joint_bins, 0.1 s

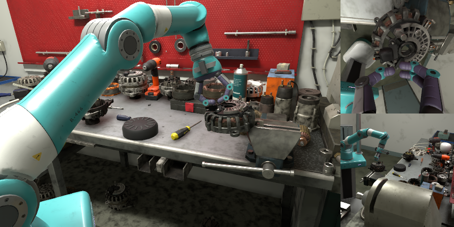R joints -32 49 42 -60 113 33, 526 187 192, 16 -35 -92, 75 -56 35, 7, tips 0 -11 108, 10 10 109, -10 10 109. Torso joints 587. Camera 202 -319 409, 33 87 -37, 93 -37 -5

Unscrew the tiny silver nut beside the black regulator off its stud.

129 132 121 127 135 124 17 128 128 128 128 128 128 128 128 128 128
